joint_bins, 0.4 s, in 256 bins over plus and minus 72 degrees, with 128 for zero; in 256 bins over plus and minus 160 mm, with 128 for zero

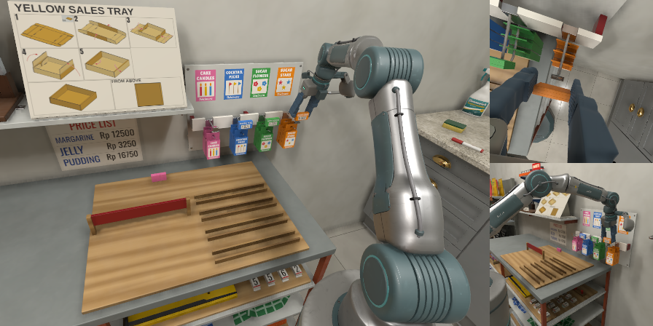R joints 29 44 59 6 61 158, 701 -351 1065, 28 -5 -96, -17 -98 0, 56. Torso joints 168. Base. Camera -42 404 1507, 69 -45 -57, -50 -86 7

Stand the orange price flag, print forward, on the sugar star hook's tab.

128 132 121 128 132 129 147 128 128 128 128
